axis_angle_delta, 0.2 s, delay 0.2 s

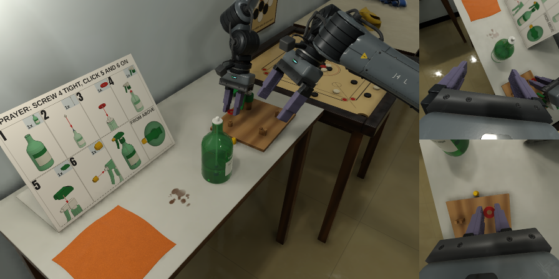R 390 -137 87, 20 21 -96, 73 -69 0, 25. L 354 96 252, 55 7 -83, 14 -99 0, 94. Base. Camera 643 749 705, -16 -76 -63, -98 20 0

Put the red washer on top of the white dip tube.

right position: 1.7 6.2 6.7; rotation: -0.31 0.00 -0.95 1.2; gripper: 2.4
left position: 0.0 0.1 0.0
base: 0.0 0.0 0.0
